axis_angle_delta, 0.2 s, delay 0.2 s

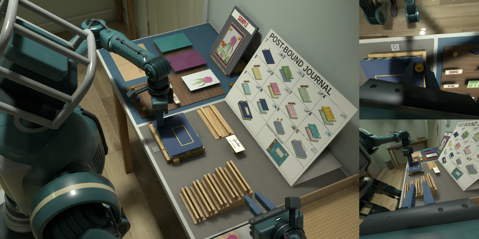R 448 -275 183, 1 95 -30, 100 1 4, 18. L 378 181 62, 0 1 -100, 28 96 1, 27. Base. Camera 63 -718 1021, 28 65 -71, 92 -39 0

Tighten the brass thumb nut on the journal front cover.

right position: 0.0 0.0 0.0
left position: 0.0 0.0 0.0; rotation: 0.00 0.00 1.00 52.0
